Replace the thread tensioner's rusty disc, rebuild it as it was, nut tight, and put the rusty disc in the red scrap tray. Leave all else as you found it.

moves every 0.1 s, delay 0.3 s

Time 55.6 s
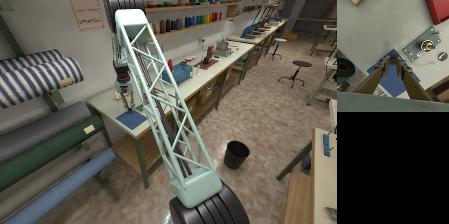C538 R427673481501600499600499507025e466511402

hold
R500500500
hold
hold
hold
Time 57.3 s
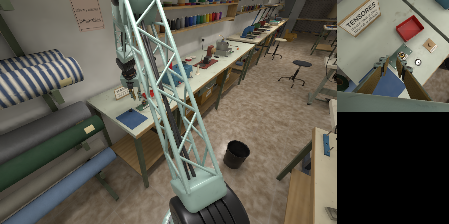C538 R443653493501593536600500495030e476491388

R511505509508503499500
R506518506505502499500
R503529503
R501528501
R500517500
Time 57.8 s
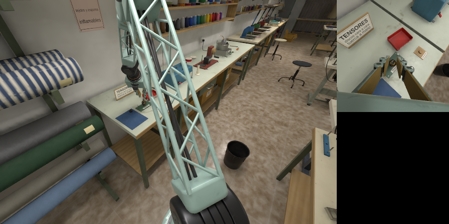C538 R451652499504587550600501491030e479488387

hold
hold
hold
R500501500500500500480
hold
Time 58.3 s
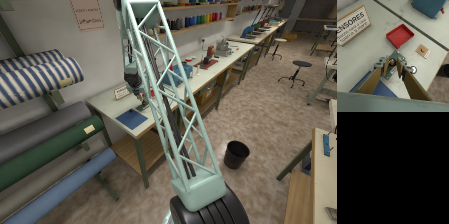C538 R452661499505586551600500491030e476494391

hold
hold
hold
hold
R500499500500500500497
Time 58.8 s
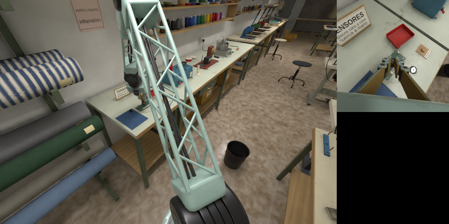C538 R452661499505586551600500491012e476494392

hold
R500500500
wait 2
R500481500
R498466498
R487466487
